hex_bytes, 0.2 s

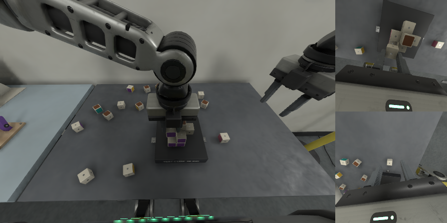R 315 234 230, 0 100 0, 38 0 -92, 51. L 10 284 184, -1 100 6, 100 1 1, 30. Base. Head -2 49. Camera 1245, 0 75 66, 100 0 0

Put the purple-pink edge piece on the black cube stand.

8008008008008008008A67E8817865800800800D16800800800800800
